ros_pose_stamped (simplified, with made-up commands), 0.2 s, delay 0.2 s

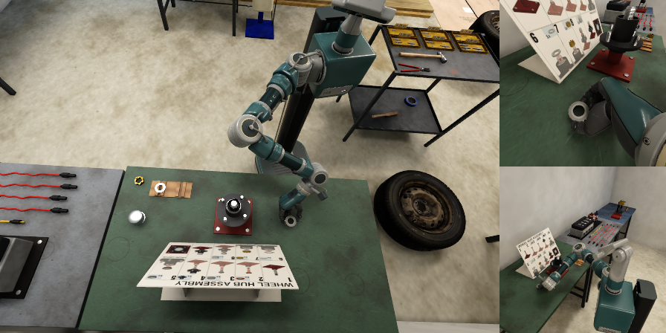R 550 -279 17, 56 -3 -83, -6 -100 0, 29, tips 15 12 124, 15 68 125, 6 44 71, -10 40 63, -21 40 56. Base. Camera 739 -552 964, -43 16 -89, 22 97 7
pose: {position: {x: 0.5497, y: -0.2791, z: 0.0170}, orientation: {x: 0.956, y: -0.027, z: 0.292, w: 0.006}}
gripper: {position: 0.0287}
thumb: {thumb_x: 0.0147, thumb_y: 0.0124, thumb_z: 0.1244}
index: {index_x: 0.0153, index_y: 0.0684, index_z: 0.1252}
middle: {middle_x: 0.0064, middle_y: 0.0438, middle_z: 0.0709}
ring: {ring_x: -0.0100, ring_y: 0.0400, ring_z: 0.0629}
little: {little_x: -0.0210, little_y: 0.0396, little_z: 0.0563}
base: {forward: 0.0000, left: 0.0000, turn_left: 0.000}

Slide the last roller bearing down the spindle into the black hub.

pose: {position: {x: 0.5466, y: -0.2872, z: 0.0517}, orientation: {x: 0.956, y: -0.027, z: 0.292, w: 0.006}}
gripper: {position: 0.0139}
thumb: {thumb_x: 0.0166, thumb_y: 0.0290, thumb_z: 0.1225}
index: {index_x: 0.0171, index_y: 0.0535, index_z: 0.1222}
middle: {middle_x: 0.0065, middle_y: 0.0439, middle_z: 0.0667}
ring: {ring_x: -0.0099, ring_y: 0.0400, ring_z: 0.0591}
little: {little_x: -0.0210, little_y: 0.0402, little_z: 0.0530}
base: {forward: 0.0002, left: 0.0000, turn_left: 0.000}
